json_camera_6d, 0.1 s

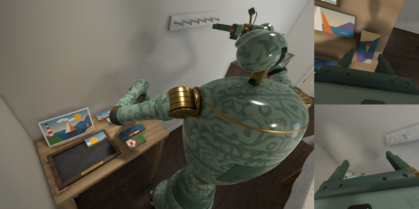R 303 -399 799, -89 -32 31, 43 -43 79, 110. L -118 37 1097, -10 74 67, 76 -38 53, 70. Camera 827, 11 -74 -66
{"right": {"position": [0.303, -0.399, 0.799], "rotation": [0.125, -0.844, -0.522, 0.430, -0.429, 0.795], "gripper": 0.110}, "left": {"position": [-0.118, 0.037, 1.097], "rotation": [-0.643, -0.563, 0.519, 0.759, -0.376, 0.532], "gripper": 0.070}}

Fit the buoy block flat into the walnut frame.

{"right": {"position": [0.303, -0.399, 0.799], "rotation": [0.125, -0.844, -0.522, 0.430, -0.429, 0.795], "gripper": 0.110}, "left": {"position": [-0.119, 0.045, 1.105], "rotation": [-0.649, -0.561, 0.513, 0.752, -0.373, 0.543], "gripper": 0.070}}
